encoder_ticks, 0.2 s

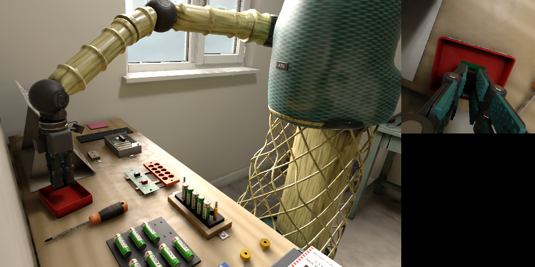R joints 96 3 46 54 -56 -60 15, 948 20 79, 1 0 -100, -40 92 -1, 15. Torso joints 750. Base. Camera 872 729 484, -41 -83 -38, -91 42 6
3141,2084,2571,2657,1409,1365,2223,15,750,0,0,2048

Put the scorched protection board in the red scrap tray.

3123,2077,2573,2640,1402,1369,2222,0,744,0,0,2048
